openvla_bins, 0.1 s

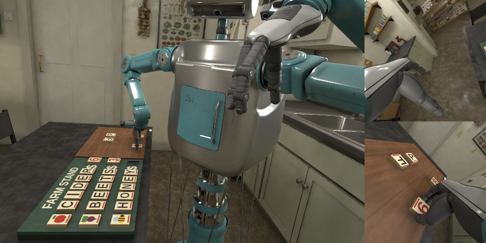R -233 120 1194, -8 96 27, -18 -28 94, 38, tips 15 20 124, 21 73 125, 4 73 125. L 113 -33 348, -9 96 27, 73 -12 68, 96, tips 15 12 123, 21 -106 124, 4 -106 125. Base. Camera 1234, 9 -96 -27

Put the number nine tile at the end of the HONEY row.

128 124 127 128 130 128 75 129 137 126 127 123 127 127 126 127 128 128 128 128 128 128 255 128 128 128 128 128 128 128 128 128 128 128 128
